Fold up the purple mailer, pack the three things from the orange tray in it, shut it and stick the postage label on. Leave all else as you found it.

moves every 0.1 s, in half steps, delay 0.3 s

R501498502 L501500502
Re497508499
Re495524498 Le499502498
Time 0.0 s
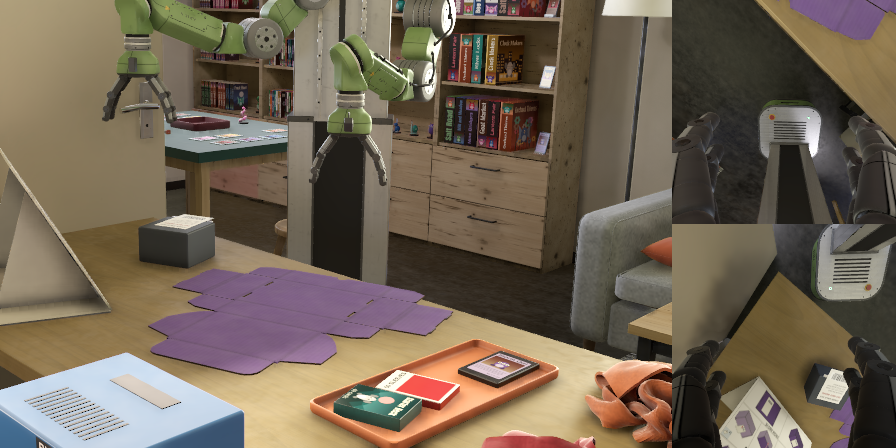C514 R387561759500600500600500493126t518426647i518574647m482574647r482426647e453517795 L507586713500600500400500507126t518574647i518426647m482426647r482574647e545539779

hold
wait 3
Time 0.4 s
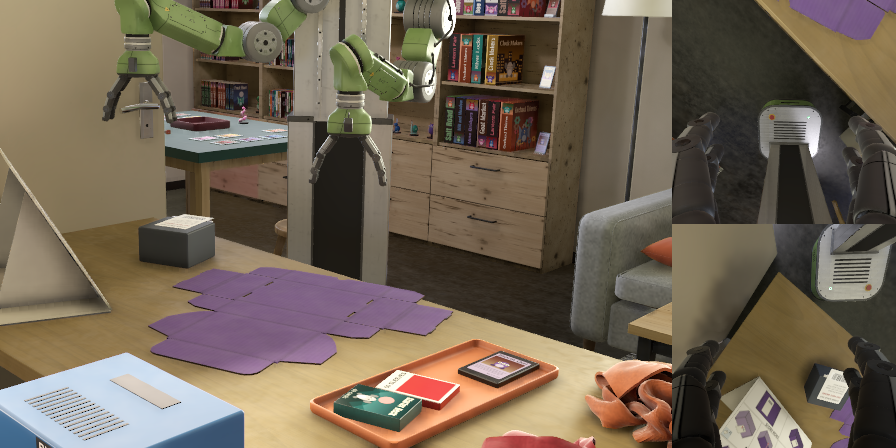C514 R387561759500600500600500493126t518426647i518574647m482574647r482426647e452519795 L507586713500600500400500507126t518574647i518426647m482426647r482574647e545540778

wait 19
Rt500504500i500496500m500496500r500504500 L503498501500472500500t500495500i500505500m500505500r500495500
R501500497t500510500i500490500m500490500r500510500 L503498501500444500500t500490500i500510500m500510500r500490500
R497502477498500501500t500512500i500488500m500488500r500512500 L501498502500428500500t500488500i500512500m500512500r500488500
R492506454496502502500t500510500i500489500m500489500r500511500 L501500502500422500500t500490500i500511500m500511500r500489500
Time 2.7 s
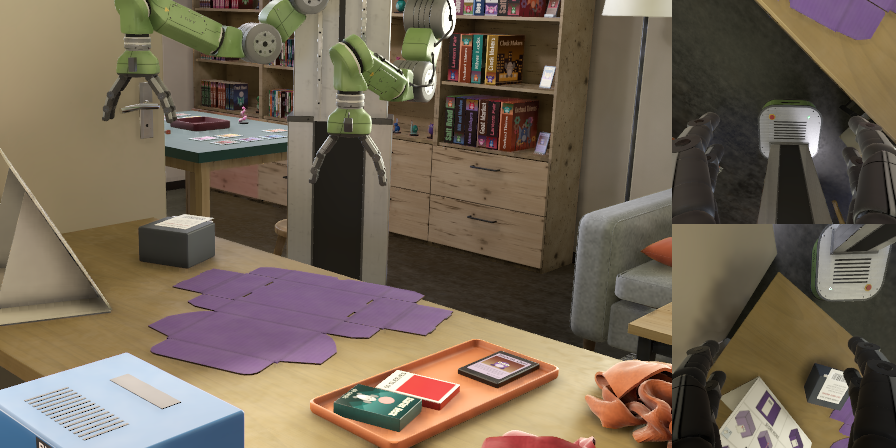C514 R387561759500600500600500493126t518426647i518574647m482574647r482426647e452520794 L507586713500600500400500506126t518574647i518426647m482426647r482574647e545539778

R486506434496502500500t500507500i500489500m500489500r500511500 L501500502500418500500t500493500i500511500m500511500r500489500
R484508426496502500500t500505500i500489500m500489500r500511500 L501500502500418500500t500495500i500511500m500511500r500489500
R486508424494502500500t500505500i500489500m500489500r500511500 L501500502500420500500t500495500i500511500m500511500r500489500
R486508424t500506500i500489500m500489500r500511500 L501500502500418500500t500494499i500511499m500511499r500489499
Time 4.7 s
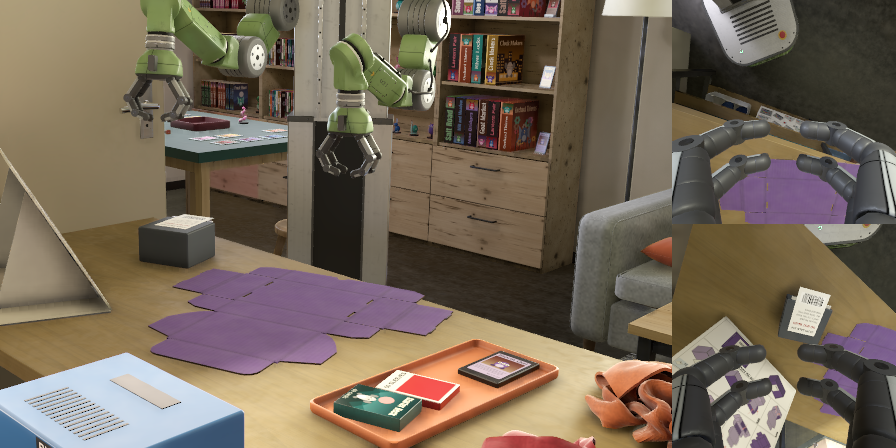C514 R410558710497599485599501486026t518478631i518520631m482520631r482480631e444527781 L508585713500600500592500462025t518521630i518480631m482480631r482520631e544544777

R602472510497500497500 L535406479486488504500t500499501i500497501m500497501r500503501
R602470511495502498500 L535404479488488503500
R600472512 L533404480486488504500
R597472509497500499500 L533404480486488504500
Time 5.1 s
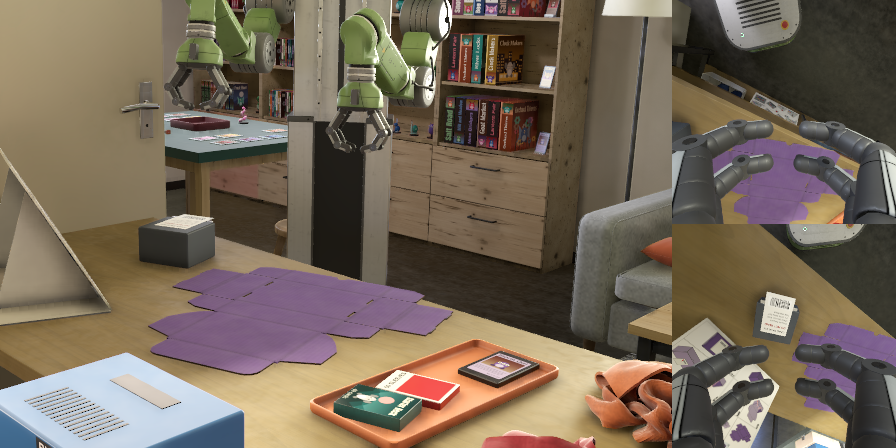C514 R430552711496598483599501485023t518480630i518518630m482518630r482482630e449525788 L513570709498600492596500472021t518520630i518483630m482483630r482517630e545542777

R585474506497500499500 L527416482488488503500
R568480506 L521434487490490502500
R539490505499500498500 L512462493
Re500502500 Le502478506
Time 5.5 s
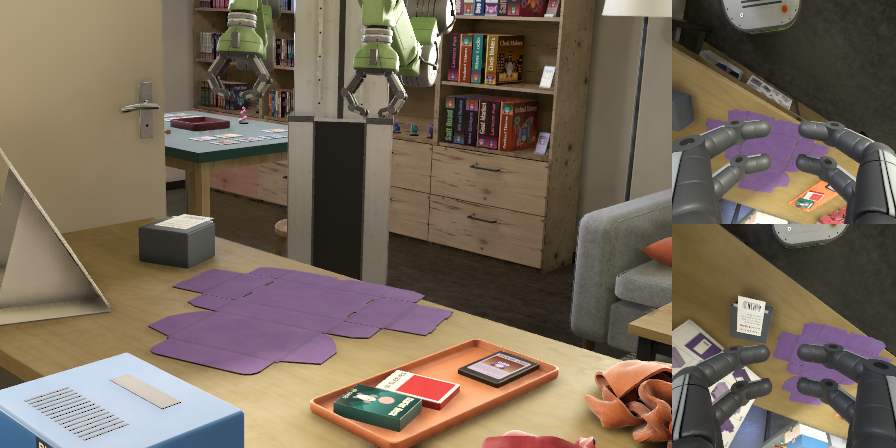C514 R451546713496598480599501484024t518480631i518520631m482520631r482480630e451524792 L520550705496598483598500480024t518520631i518480631m482480631r482520631e546530777

R501498502 L500498500
hold
hold
hold
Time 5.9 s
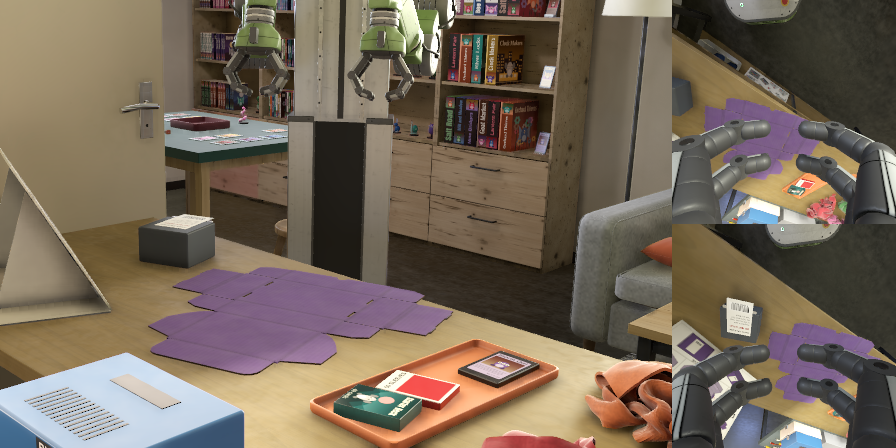C514 R458544713496598479599500484024t518480631i518520631m482520631r482480630e451523791 L522544703496598480599500484024t518520631i518480631m482480631r482520631e546524777

hold
L500498504
R500498504
L502498504
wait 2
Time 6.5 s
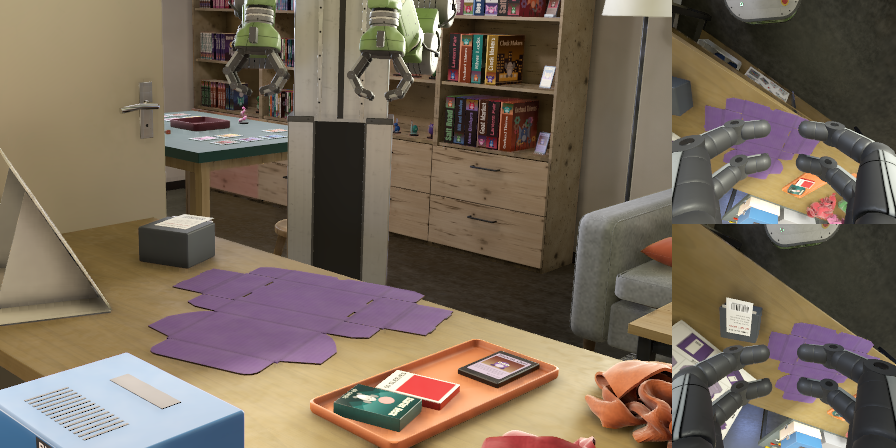C514 R458544713497598480599500484024t518480631i518520631m482520631r482480630e452523791 L522544703496598480599500484024t518520631i518480631m482480631r482520631e546523777

hold
R501502502 L499502503
R501508502e500510500 L499508503e500508500
R501518502e500520500 L501518502e500520500
R501528502e500530500 L501528502e500530500
R501538502e500540500 L501538502e500538500
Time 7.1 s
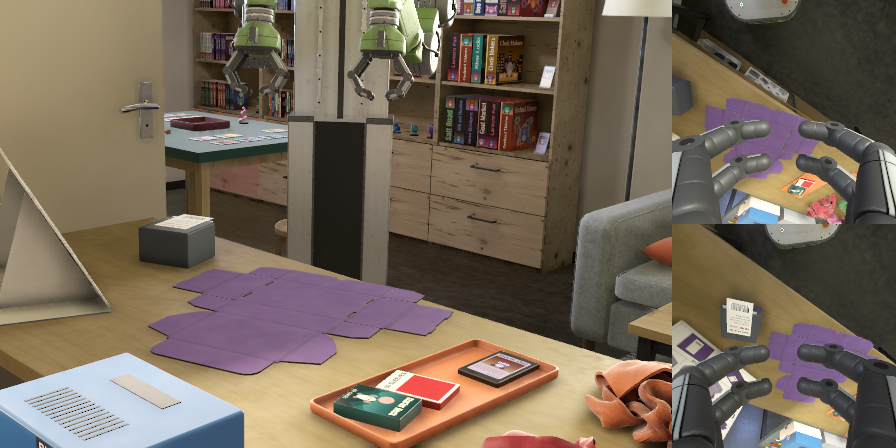C514 R458544714497598480599500484024t518480631i518520631m482520631r482480630e451523791 L522544703496598480599500484024t518520631i518480631m482480631r482520631e546523777

R501546502e501548502 L501546502e500546500
R499554503e499554503 L501554502e501554502
R499554503e501552502 L499552503e500552500
R501548502e500550500 L499548503e500550500
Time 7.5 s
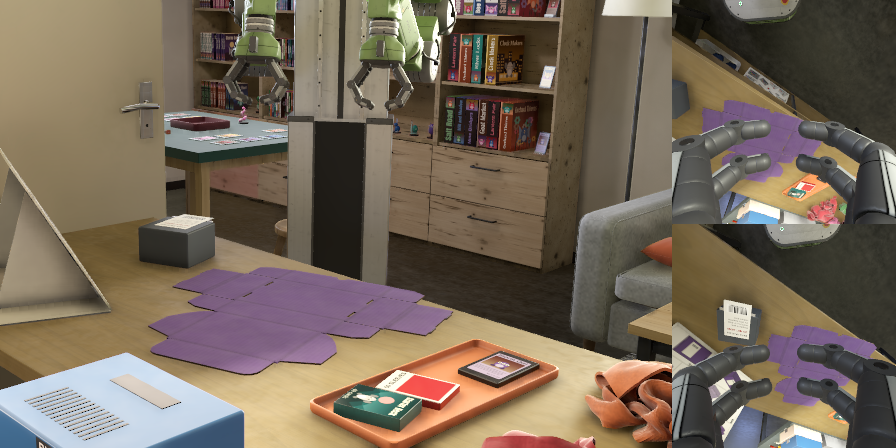C514 R458550714497598480599500484024t518480631i518520631m482520631r482480630e451529791 L522550703496598480599500484024t518520631i518480631m482480631r482520631e546529778

R501544502e500546500 L501544502e500546500
R501544502e500544500 L501544502e500544500
R501544502e500544500 L501544502e500544500
R501544502e500546500 L499544503e500546500
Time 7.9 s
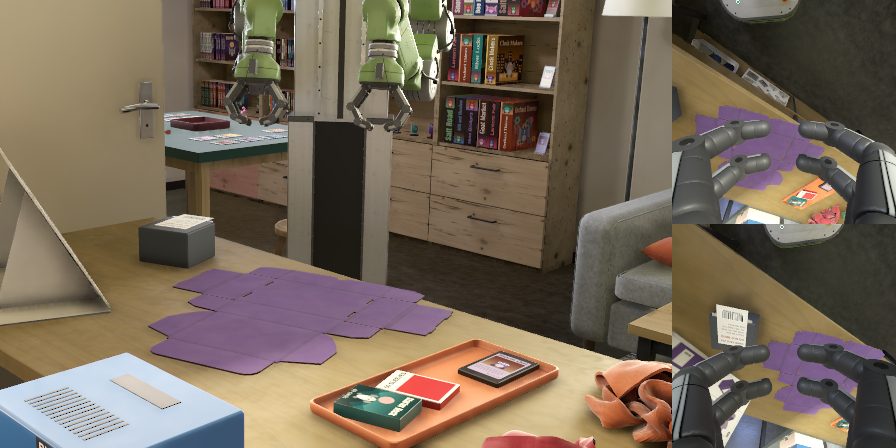C514 R458561714497598480599500484024t518480631i518520631m482520631r482480630e451540792 L522561703496598480599500484024t518520631i518480631m482480631r482520631e546540778

R501544502e500546500 L501544502e500546500
R499542503e500544500 L501540502e500544500
R499542503e500542500 L501540502e500542500
R501538502e500540500 L499540503e500540500
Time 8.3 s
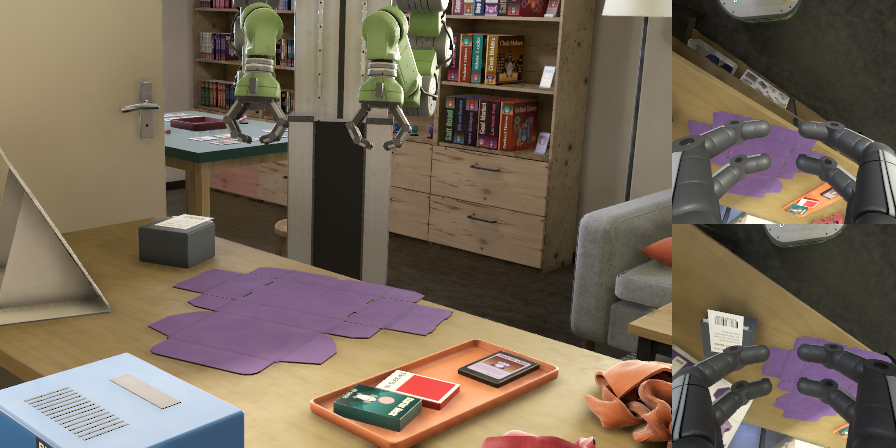C514 R458570714497598480599500484024t518480631i518520631m482520631r482480630e451549792 L522571703496598480599500484024t518520631i518480631m482480631r482520631e546549778

R501540502e500542500 L499542503e500542500
R501540502e500542500 L501542502e500542500
R501542502e501542502 L501540502e500542500
R501538502e500540500 L501538502e500540500
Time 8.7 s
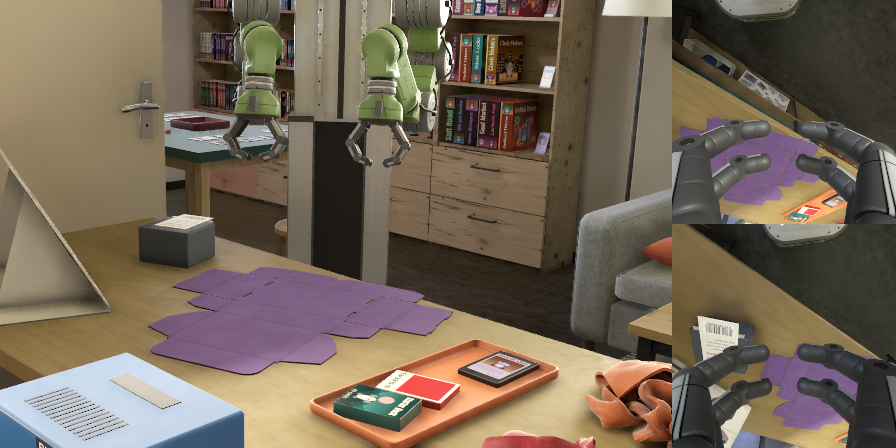C514 R458580714497598480599500484024t518480631i518520631m482520631r482480630e451558792 L522579703496598480599500484024t518520631i518480631m482480631r482520631e546558778

R499540503e500542500 L501540502e500542500
R499542503e500544500 L501542502e500542500
R501542502e500542500 L499540503e500542500
R501538502e500540500 L499538503e500540500
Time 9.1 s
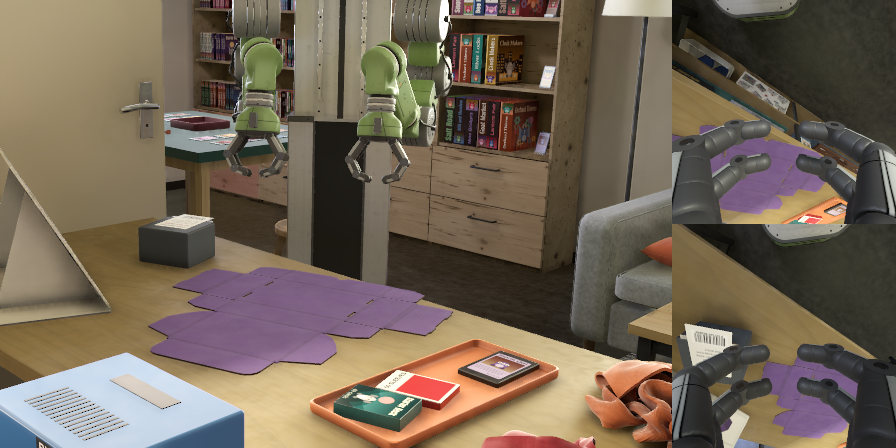C514 R458588714497598480599500484024t518480631i518520631m482520631r482480630e451567792 L522588703496598480599500484024t518520631i518480631m482480631r482520631e546567778

R501534502e500536500 L501534502e500538500
R501528502e501532497 L501528502e499532498
R501516502e501522497 L501516502e499520498
Re500508500
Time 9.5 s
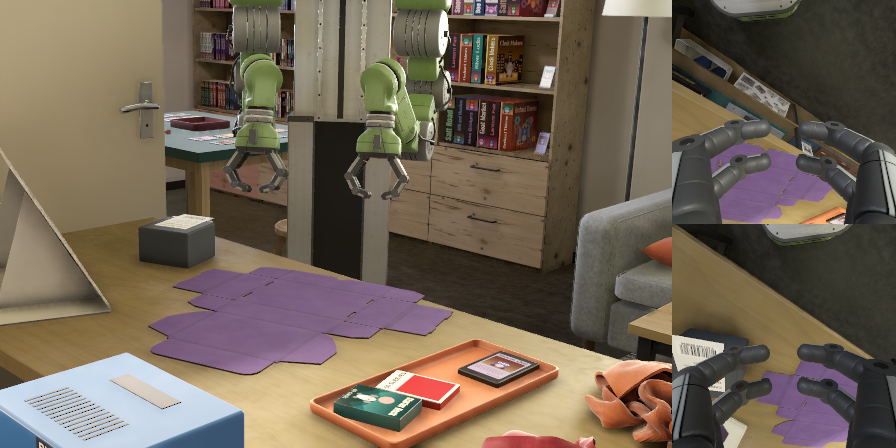C514 R458597714497598480599500484024t518480631i518520631m482520631r482480630e451576792 L522597703496598480599500484024t518520631i518480631m482480631r482520631e546576778

Re500500500 Le500502500
hold
hold
hold
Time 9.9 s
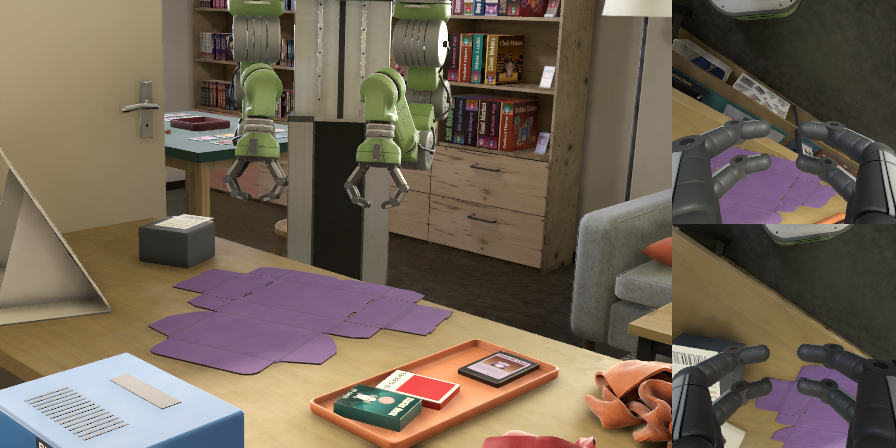C514 R458601714497598480599500484024t518480631i518520631m482520631r482480630e452580791 L522601703496598480599500484024t518520631i518480631m482480631r482520631e546580777

B502503498
B508509492
B516518485
R506502498 B525527477
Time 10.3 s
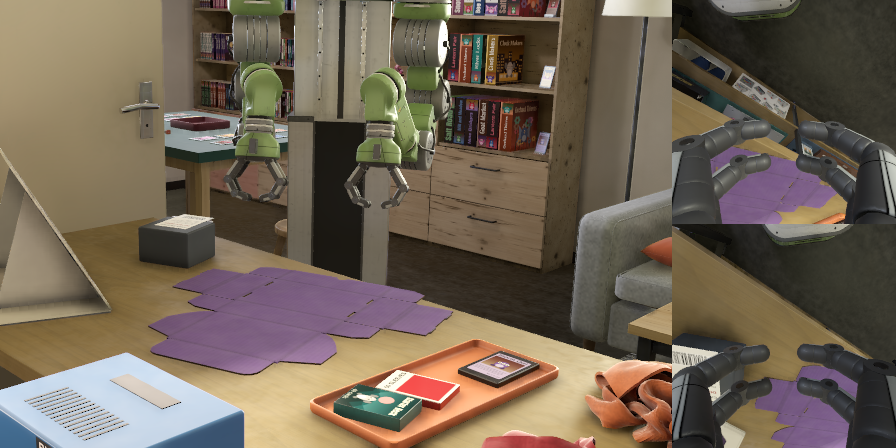C514 R458601714497598480599500484024t518480631i518520631m482520631r482480630e452580791 L522601703496598480599500484024t518520631i518480631m482480631r482520631e546580777

B532536471
B538542465
L503504497 B543546462
B546549459
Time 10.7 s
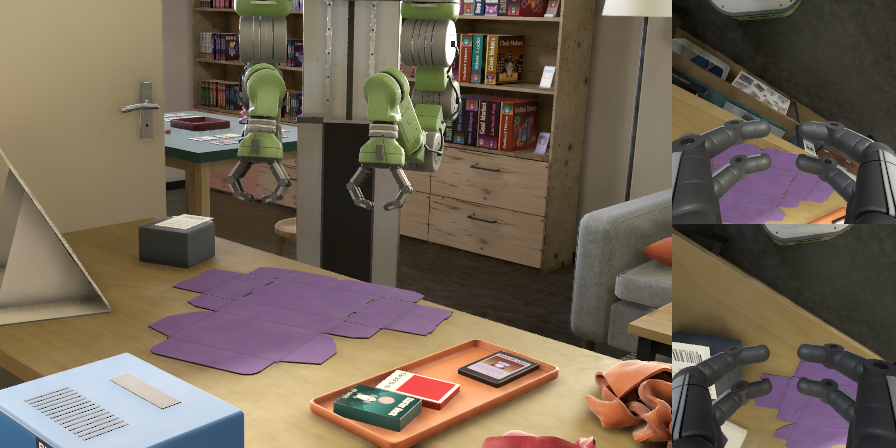C514 R460601709496598479598500479024t518480631i518520631m482520631r482480630e457580787 L524600695496598479598500479024t518520631i518480631m482480631r482520631e551580769

B546550458
B545549458
B543546461
B539542465
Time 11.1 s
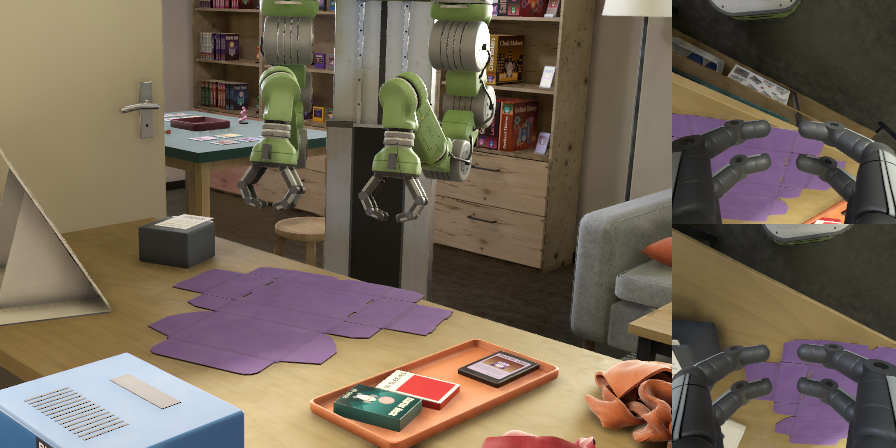C514 R467601693494598480595500468024t518480631i518520631m482520631r482480630e472580773 L529601673493598480595500468024t518520631i518480631m482480631r482520631e563580745

B533536470
B526529475
B518520483
B509511491
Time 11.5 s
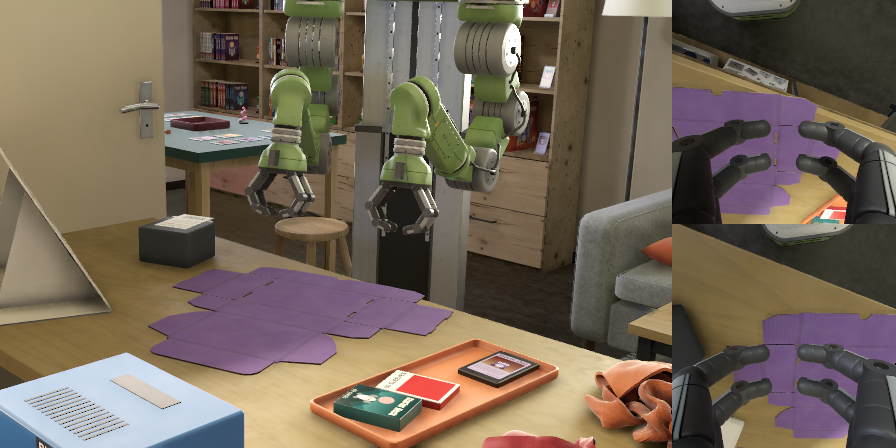C514 R472601678491598481591500458024t518480631i518520631m482520631r482480630e485580757 L531601651491598482591501458024t518520631i518480631m482480631r482520631e573580719

hold
hold
hold
hold
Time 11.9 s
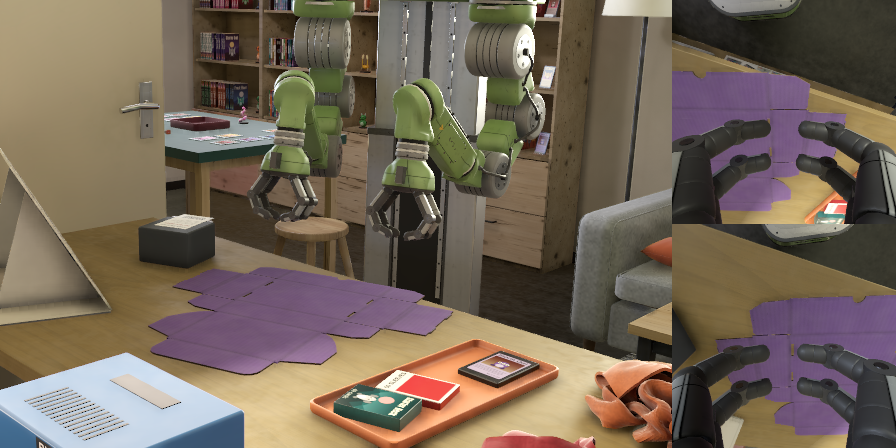C514 R473601673490598482589500454024t518480631i518520631m482520631r482480630e491580749 L531601643490598482589501454024t518520631i518480631m482480631r482520631e577580706

hold
hold
hold
hold
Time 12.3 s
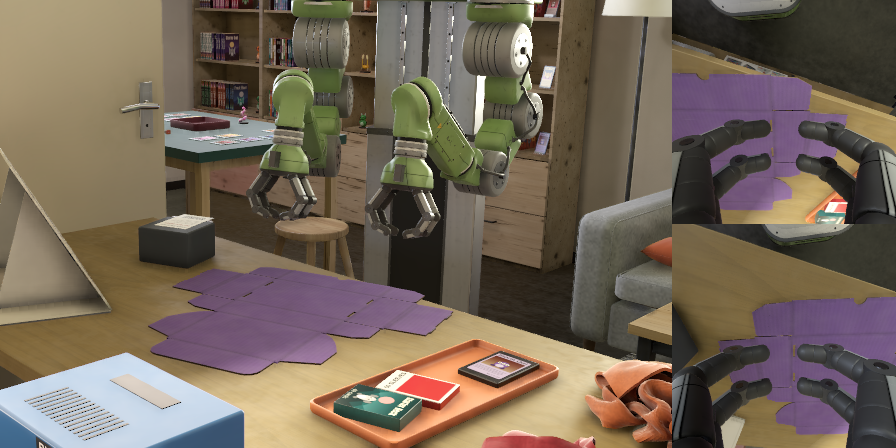C514 R473601674491598481589500454024t518480631i518520631m482520631r482480630e491580749 L530601644490598482589500454024t518520631i518480631m482480631r482520631e577580706

hold
R496510476502500499500 L493508479503500501500
R491520447506500498500e491492452 L487516453508500503500e480490463
R487530427507500497500e489482437 L483524433510500504500e475482450
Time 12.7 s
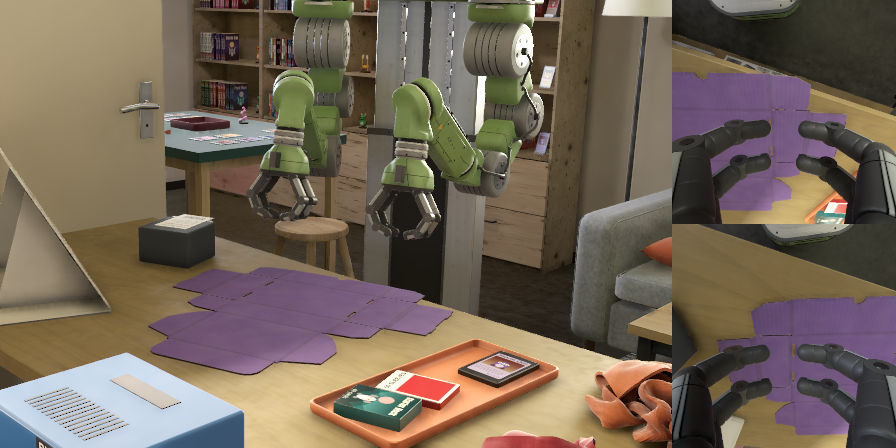C514 R473601673491598482589500454024t518480631i518520631m482520631r482480630e491580749 L531601643490598482589500454024t518520631i518480631m482480631r482520631e577580706

R486534419507500495500e487486427 L480526426511500506500e472482442
R487536417507500495500e483498418 L477530425511500506500e472492432
R487532417505500496500e482500414 L478526427511502506500e472496427
R488532418506500498500e483496418 L480526426511502506500e474492428
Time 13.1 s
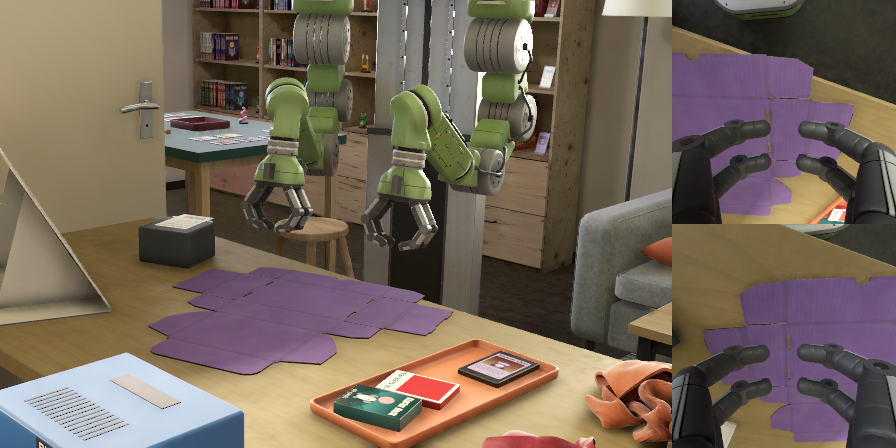C514 R471606662492599486589500454024t518480631i518520631m482520631r482480630e489578741 L528605633488599488589505454024t518520631i518480631m482480631r482520631e573578700

R486532419506500498500 L480524426509500507500
R487532417505500496500 L480524426509500507500
R487532417507500495500 L479526424511500506500
R485534417507498495500 L477528425511500506500
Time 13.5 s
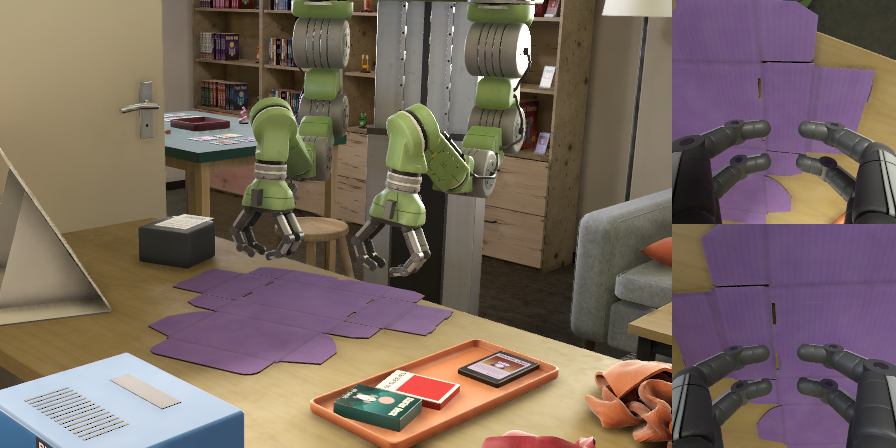C514 R468613645495600492589501454024t518480631i518520631m482520631r482480630e486578723 L523611618485599498588512454024t518520631i518480631m482480631r482520631e567577685

R486534419505498496500 L478526427509500507500
R490534435503500497500 L481522434509500505500
R493532453502500499500 L486518445506500504500
R496538476 L491510469502500504500
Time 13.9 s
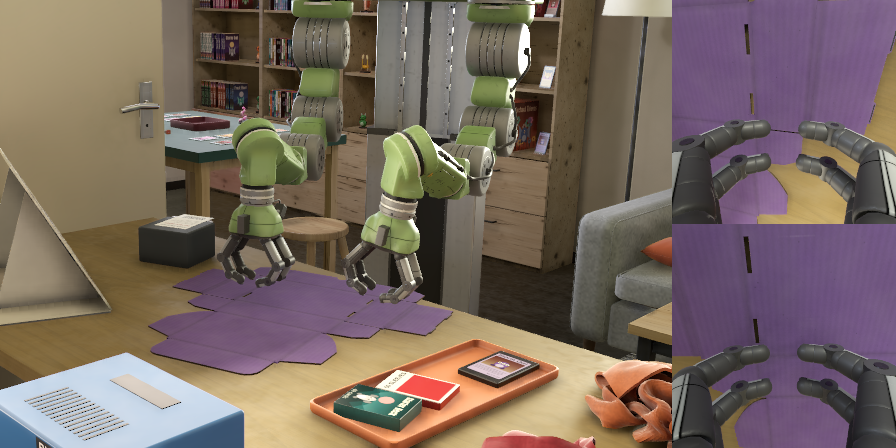C514 R465621627499600498589500455024t518480631i518520631m482520631r482480630e482574705 L518617602481598507587520455024t518520631i518480631m482480631r482520631e562572669

R500538494 L496502491499500503500
R502526504 L501498502
hold
hold
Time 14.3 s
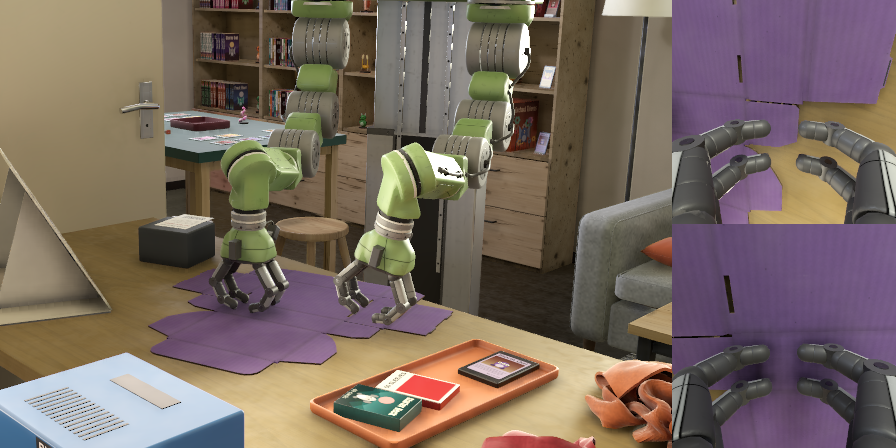C514 R463629618500600501589500455024t518480631i518520630m482520630r482480630e479570694 L515621593479597511587524456024t518520631i518480631m482480631r482520631e558566657

hold
hold
Rr500499501
Ri500501502m500501502 L498500501
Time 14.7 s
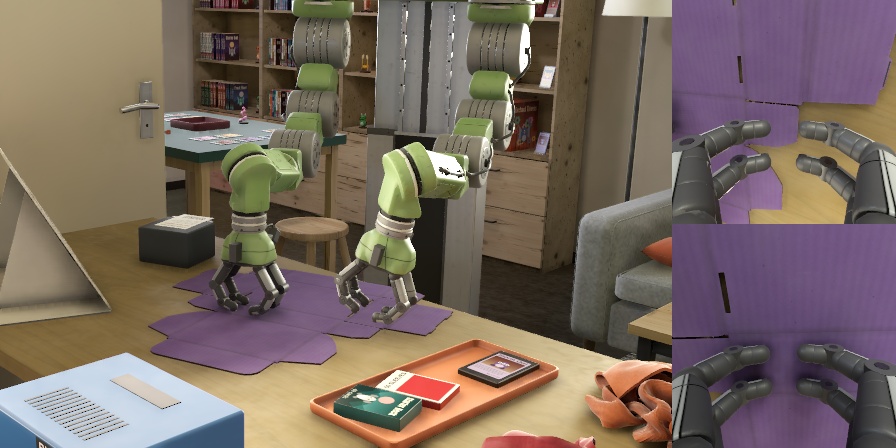C514 R463629618500600499589500455024t518480630i518520630m482519630r482480630e479570694 L515620593478597511587524456024t518520631i518480631m482480631r482520631e558566657

Rt500499502r500499502 L497500499
hold
Rm500502502
hold
Rt500499502
Ri500502503 L500510500
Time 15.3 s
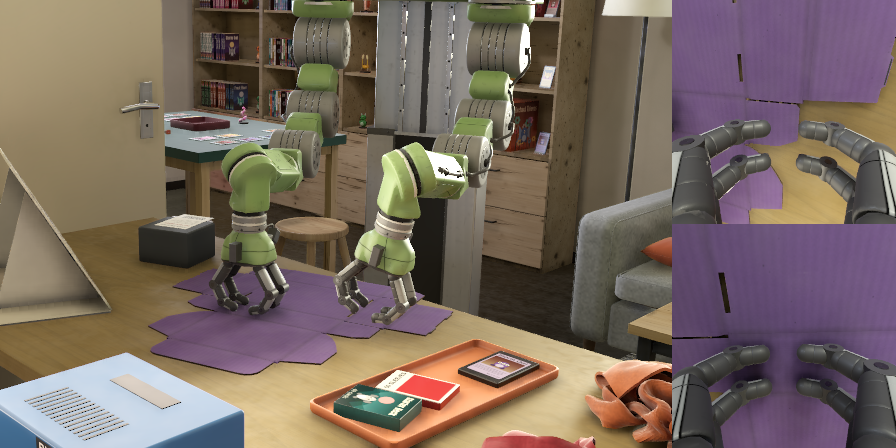C514 R463629618500600499589500455023t518480630i518520630m482519630r482480630e479571694 L515620593478597511587524456024t518520631i518480631m482480631r482520631e558566657

L500528500
L500538500
Rt500499502 L496540502
Rm500503502 L494530502
L490514506
Rr500498502 L486506508
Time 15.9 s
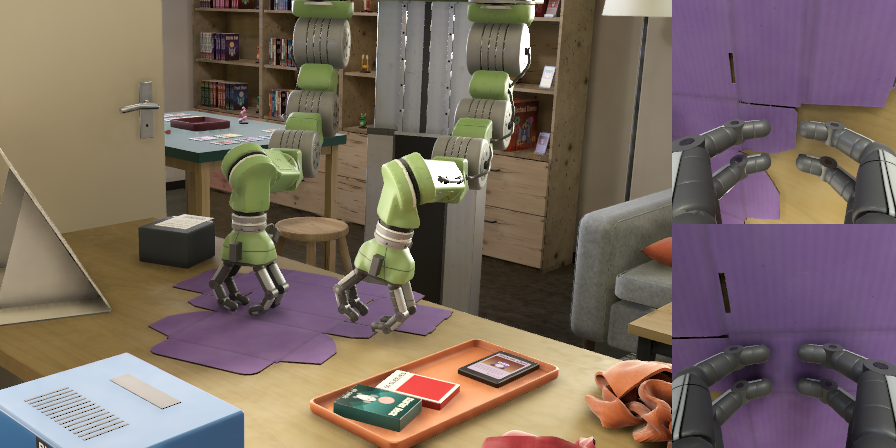C514 R463629618500600499589500455023t518480630i518519630m482519630r482480630e479571694 L515625593479597511587524456024t518520631i518480631m482480631r482520631e558567657

Ri500503503 L484506509
L486506508
L489506509
Rt500499502 L489500509t500497500r500498500
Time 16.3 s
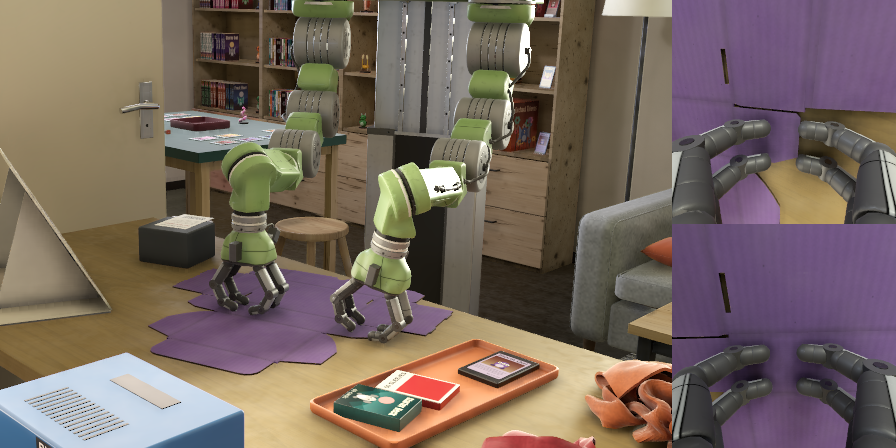C514 R463629618500600499589500455023t518480631i518519630m482520631r482480631e479570694 L513628593479597510587523456024t518520630i518480631m482480631r482520630e558568657

L489490509r500497500
Ri500504502 L487478510t500495500r500496499
Rm500503501 L482464510t500493498r500494498
Rr500499501 L476460514r500493498
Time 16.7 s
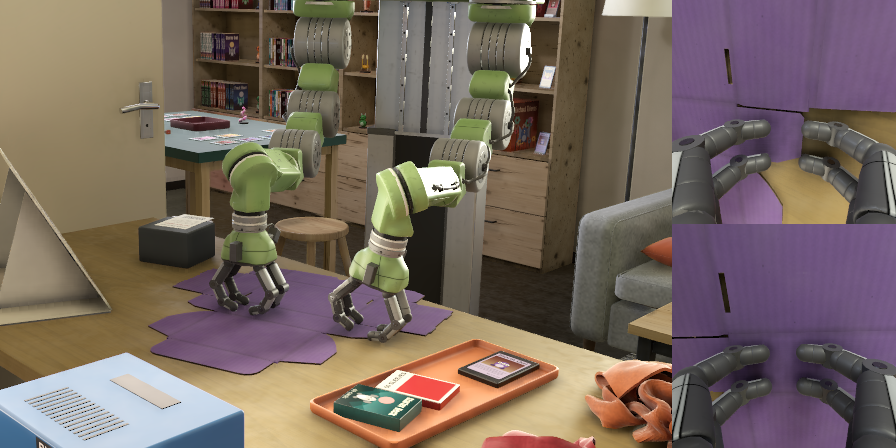C514 R463629618499600499589500455023t518480631i518519631m482520631r482480631e479570694 L513628593479597510587523456027t518523631i518480631m482480631r482523631e557568657

Ri500505503 L470460517t500494497i500503499m500503499r500494497
L464464522t500493497i500506498m500506498r500492496
L458470524
Ri500505502 L452482526
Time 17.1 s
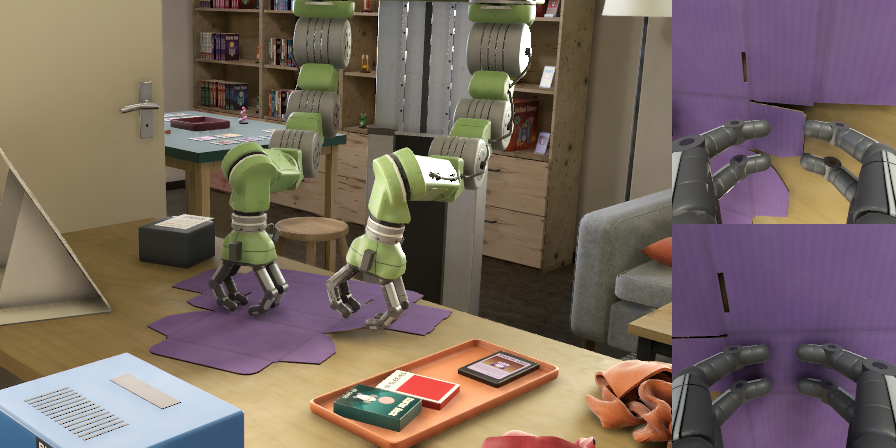C514 R463629618499600499589501455024t518480631i518519631m482520631r482479631e479570694 L511622594479597510587523456029t518525632i518480631m482480631r482524632e556567658

Rt500500501 L452492526i500502499m500502499
L452500526504500505500t500499502r500497501
Rm500501501 L452512526508500514500t500499502i500502499m500502499r500498501
L458526524511500521500t500501503i500500499m500500499r500500502
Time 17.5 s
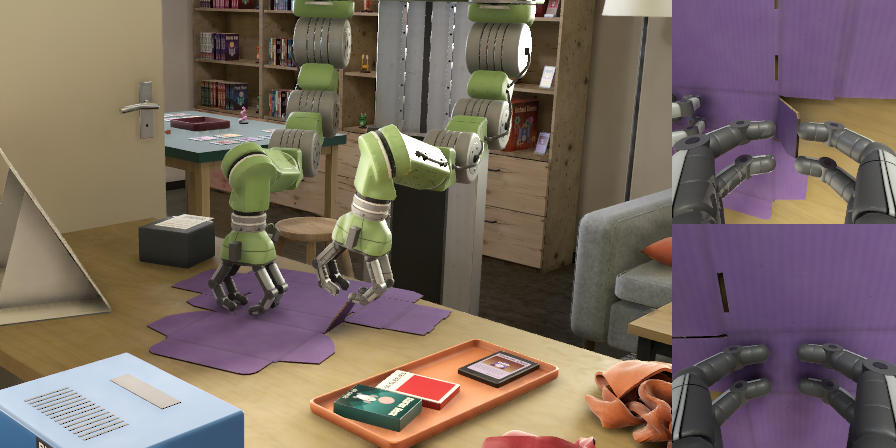C514 R463629618499600499589500455024t518480631i518520631m482521631r482479631e479570694 L504614597479597510587523456016t518518627i518485629m482485629r482517627e553564658

Rm500500501 L464538522514500524500t500504504i500498501m500498501r500503504
Rr500500501 L468536516511500521500t500505502i500493502m500493502r500508504
L473540513t500504502r500508504
L478542514498500501500r500508503
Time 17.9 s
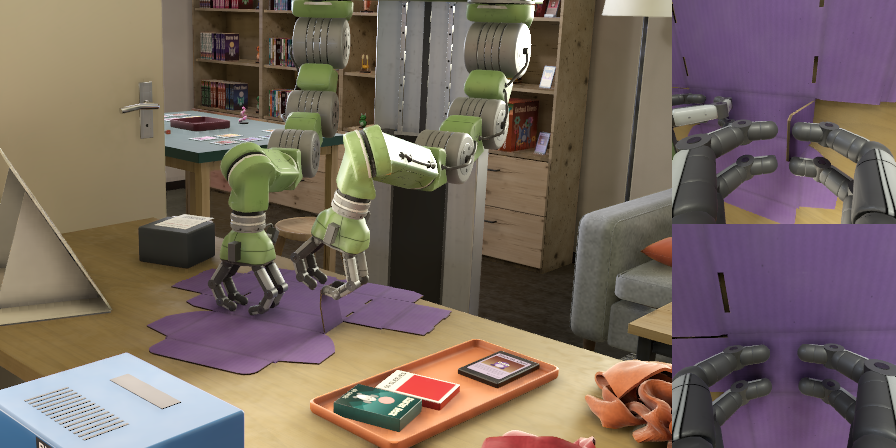C514 R463629618500600499589500455024t518480631i518520630m482522631r482480631e479570694 L494615603472595514585532457012t518515628i518487628m482487628r482514627e551566660

Rm500499502 L481542512495500493500i500498501m500498501r500506502
Ri500504503 L486532508495500493500
Rm500499501
Ri500504503m500499501 Lr500502502
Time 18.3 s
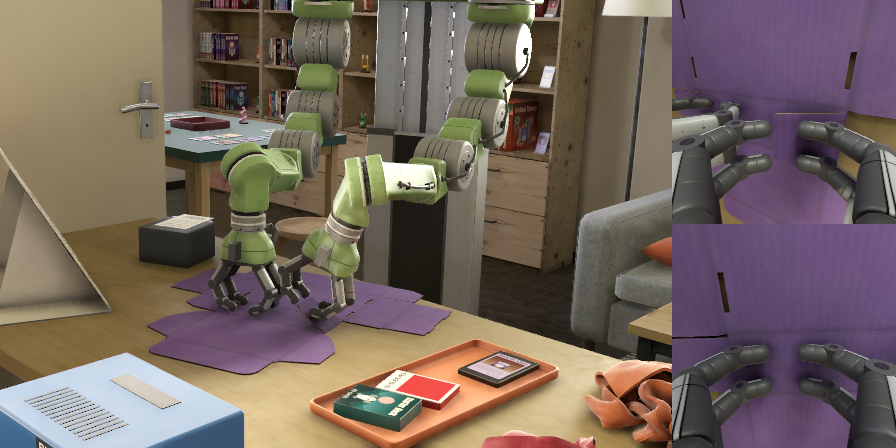C514 R463629618499600499589500455024t518480631i518520630m482521631r482480631e479571694 L488623606464591518581541459023t518520631i518481630m482481630r482520631e551569660

L497512503
Lt500501501r500502503
R500508506r500501500
R499490507
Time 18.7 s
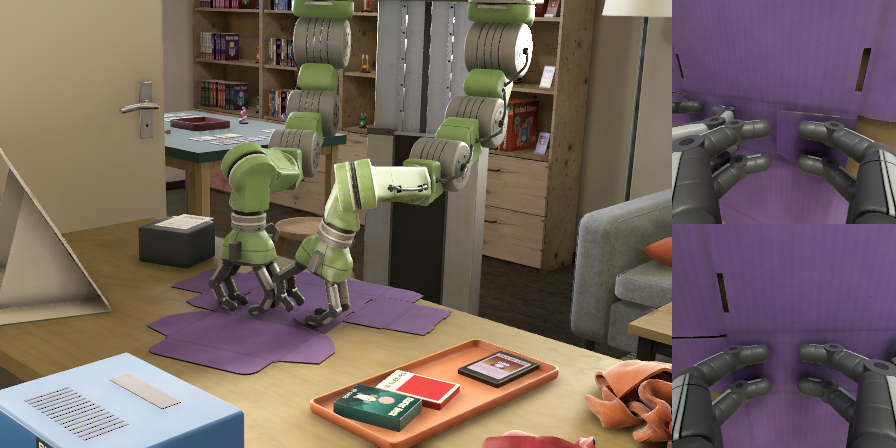C514 R463629618499600499589500455025t518480631i518520631m482520631r482480631e479570694 L487625606467593516583537458023t518519630i518480630m482480630r482521630e549569661

R487478510501502497500 Lr500501502
R471474514497502493500t500500499i500501500m500500499 Lr500501503
R451484523493500488500i500497498 Lt500502502
R434494534491500484500
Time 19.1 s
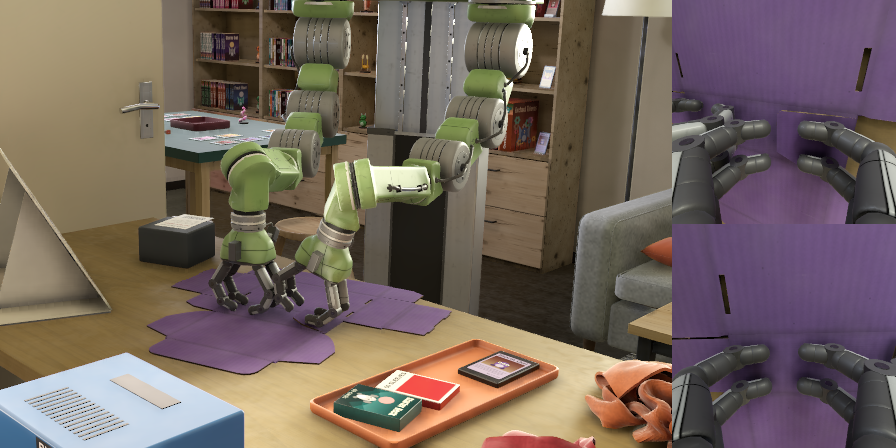C514 R463628619500600500589500455027t518480632i518522632m482520632r482480631e479570694 L487626606467593516583536458023t519519630i518480630m482480630r482521630e549569661

R421498539490500480500i500497498
R417500541492500480500
R427502537492500482500
R446506527495500487500
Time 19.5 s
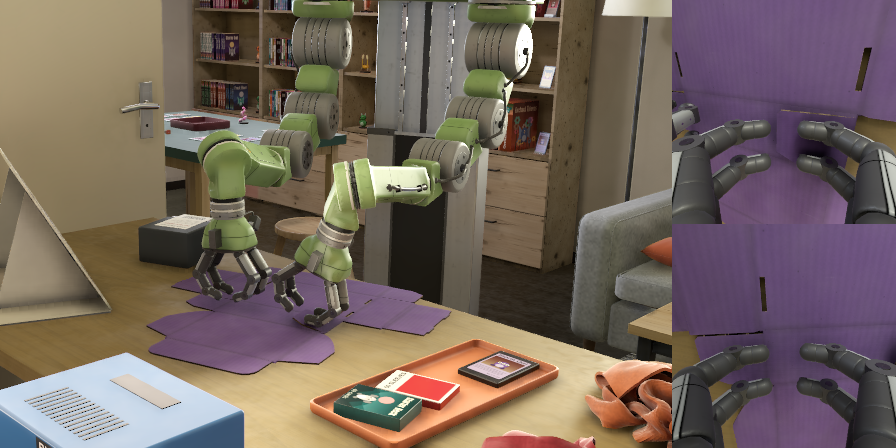C514 R454624623507600496589491455026t518480631i518522632m482520631r482480631e474571698 L487625606467593515583536458023t519519630i518480630m482480630r482521631e549569661

R470514517497500493500 Lt499503501
R490524506
R502526499 Lr500501502
R509516496500500500500 Lt500503502
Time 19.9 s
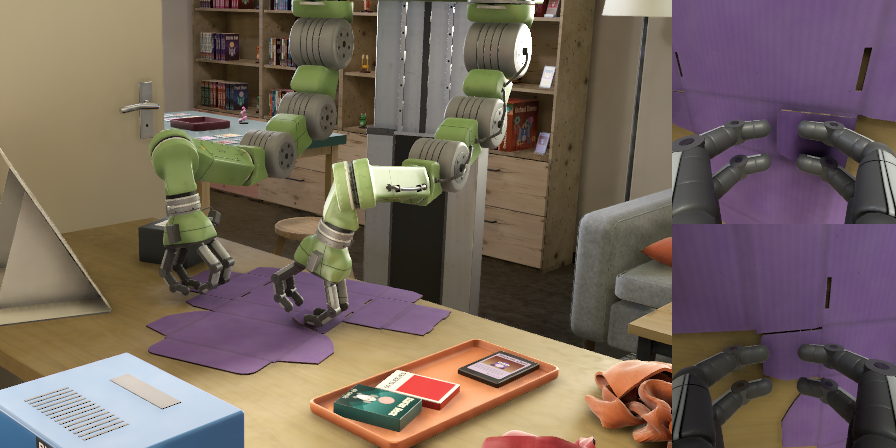C514 R440625630520597490587477456025t518480631i518520631m482520631r482480631e465573704 L487625606467593515583536458023t519519630i518480630m482480630r482521631e549569661

R513506495r500499500
R517506493 Lr500500502
R515506494t500501500
hold
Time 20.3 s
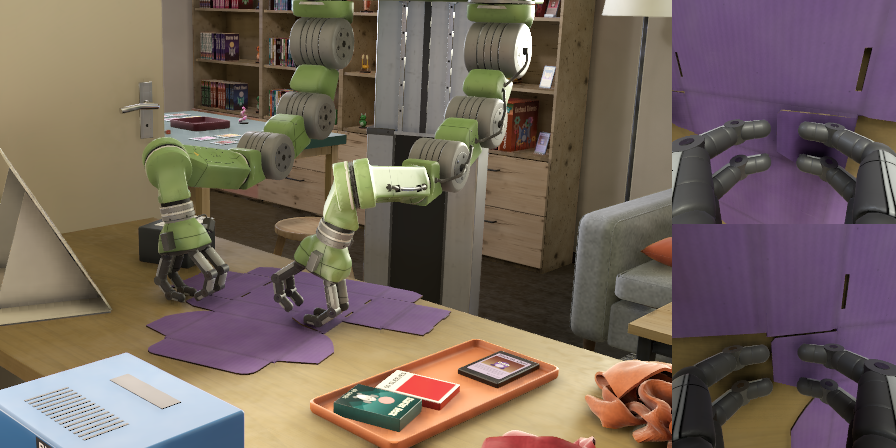C514 R439628631521597489587476456025t518479630i518520631m482520631r482481631e464573704 L487625606467593515583536458024t518520630i518480630m482480630r482521631e549569661

R512500497t500503500
R512490497r500502500 Lt500501502
R516478496t500504500r500503499
R518466492t500506499 Lt501501503
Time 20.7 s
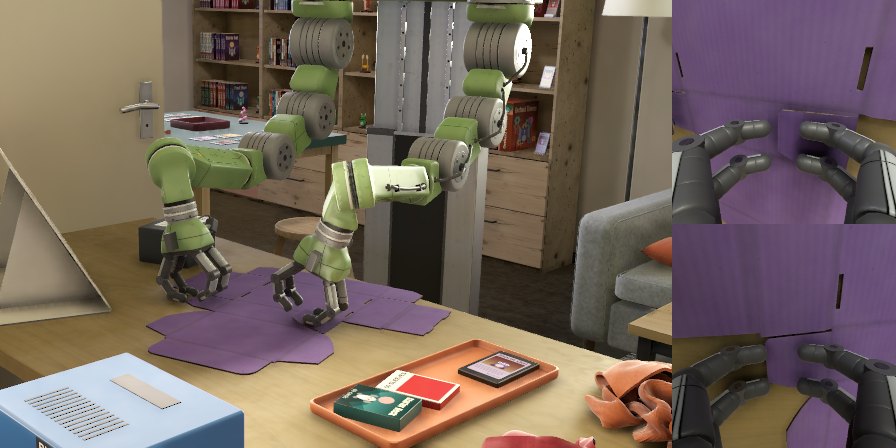C514 R440628630521597489586476456027t518478630i518520631m482520631r482478631e464573704 L486625606467593515583536458025t518521630i518480630m482480630r482520631e549569661

R524460490t500505498i500499500m500499500
R531458487t500507497i500495498m500495498r500507497
R539464484t500507496i500494497m500494497r500508496
R546470481i500495498m500495498 Lr500502501
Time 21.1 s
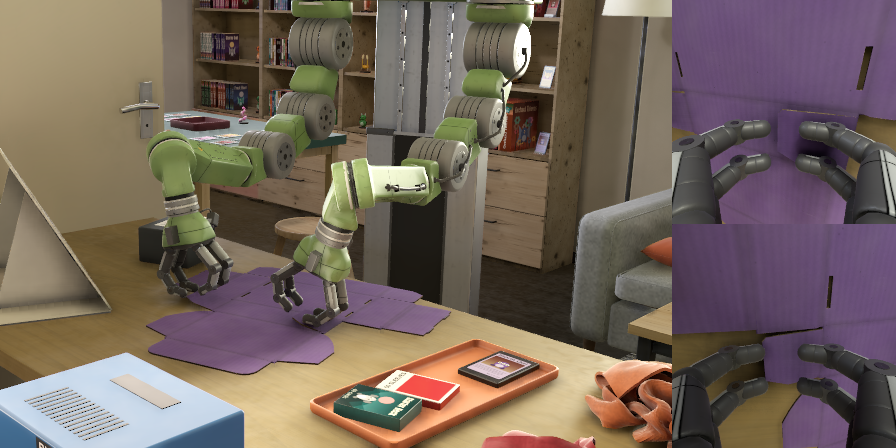C514 R441624630521597489587476456029t518475633i518520631m482520631r482476632e465572703 L486625606467593515583536458024t518521630i518480630m482480630r482520631e549569661

R550480479t500505499i500498499
R552490478i500499500 Lt500501502
R550502479498500494500t500502502i500498499r500503501
R548512480495500487500t500501502m500498499r500503501
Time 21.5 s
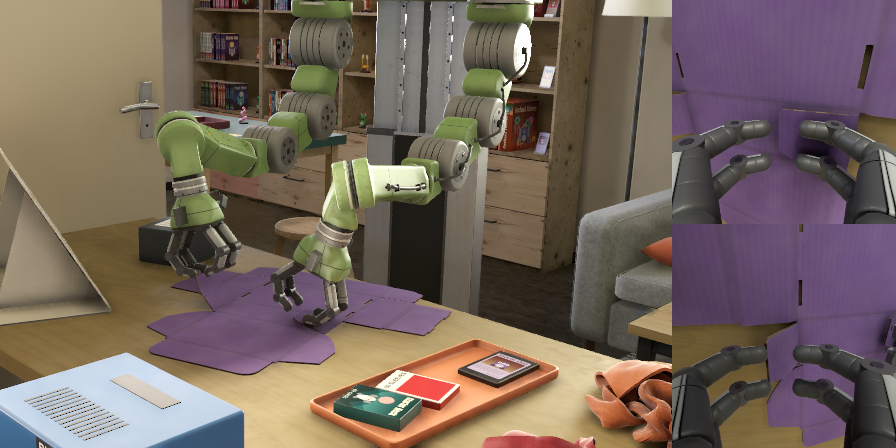C514 R446615627521597489587476456020t518480628i518515628m482515628r482481628e466569701 L486625606467593515583536457024t519520631i518480630m482480630r482520631e549569661

R544526482491500478500t500499503i500500501m500501500r500500503 Lt499501502
R541538483489500474500t500496505i500502502m500502501r500496504
R534538484489500479500t500495503i500507503m500507503r500491505
R530540488i500506502r500491504
